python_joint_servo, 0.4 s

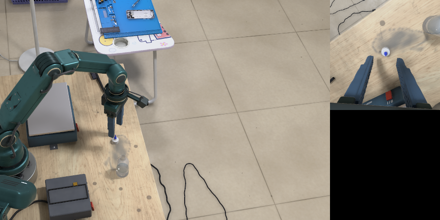R joints -20 34 86 0 59 -123, 320 72 70, 0 0 -100, -60 -80 0, 44. Camera 105 -969 1383, 22 62 -75, 97 -24 9
arm.servo_j([-0.346, 0.594, 1.510, -0.002, 1.035, -2.150])
arm.gripper.move(0.044)

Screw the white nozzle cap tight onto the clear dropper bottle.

arm.servo_j([-0.342, 0.636, 1.548, 0.002, 0.955, -2.159])
